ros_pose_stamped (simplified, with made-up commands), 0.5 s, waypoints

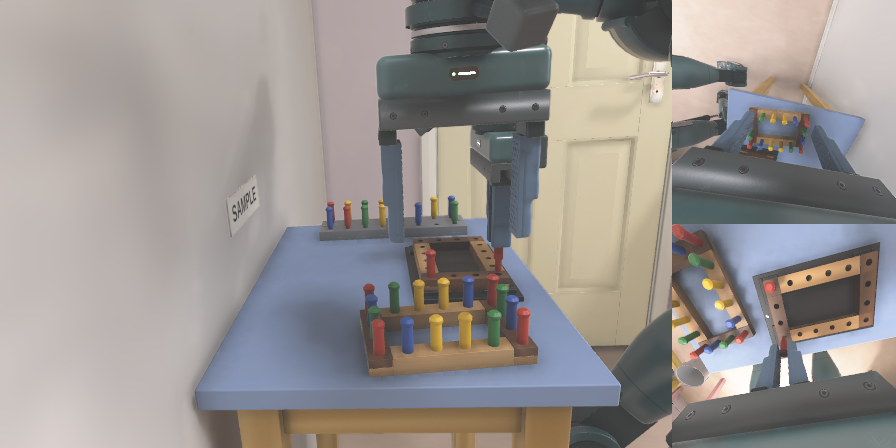R 320 -25 814, 0 0 -100, 0 -100 0, 11. L 399 168 891, 0 1 -100, 100 0 0, 80. Base. Camera 456 524 1001, 9 -95 -29, -99 -7 -7
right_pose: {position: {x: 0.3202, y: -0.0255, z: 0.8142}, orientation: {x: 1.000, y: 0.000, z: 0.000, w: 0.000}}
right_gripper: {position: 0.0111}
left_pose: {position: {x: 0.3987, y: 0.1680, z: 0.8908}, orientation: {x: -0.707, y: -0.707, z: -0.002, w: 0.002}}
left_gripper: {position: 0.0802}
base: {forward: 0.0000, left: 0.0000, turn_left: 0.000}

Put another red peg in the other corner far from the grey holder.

right_pose: {position: {x: 0.3197, y: -0.0272, z: 0.8085}, orientation: {x: 1.000, y: 0.001, z: -0.002, w: -0.002}}
right_gripper: {position: 0.0001}
left_pose: {position: {x: 0.3982, y: 0.1674, z: 0.8906}, orientation: {x: -0.709, y: -0.706, z: -0.001, w: -0.002}}
